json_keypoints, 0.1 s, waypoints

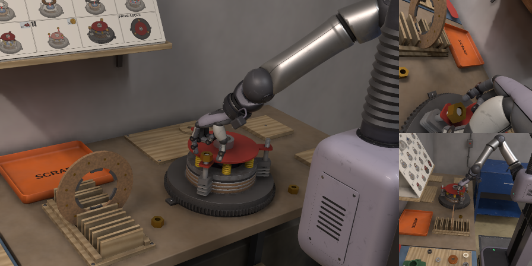R 482 -57 143, -1 0 -100, 91 41 0, 29, tips 13 10 105, 12 68 106, 6 36 62, -8 34 56. Base. Camera -341 631 676, 71 -57 -41, -60 -80 8
{"arm": {"points": [483.0, -57.2, 262.8, 459.9, -67.3, 142.9, 504.8, -47.0, 142.7], "thumb": [13.0, 10.4, 104.6], "index": [12.3, 68.3, 105.6], "middle": [5.5, 36.3, 62.2], "ring": [-8.2, 33.6, 55.5]}, "base": [0.0, 0.0, 0.000]}

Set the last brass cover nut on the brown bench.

{"arm": {"points": [483.3, -58.1, 263.8, 459.7, -50.9, 143.8, 507.3, -63.0, 143.8], "thumb": [12.8, 10.7, 104.6], "index": [12.3, 68.5, 105.7], "middle": [5.2, 36.8, 61.6], "ring": [-8.2, 33.6, 55.6]}, "base": [0.0, -0.1, -0.001]}
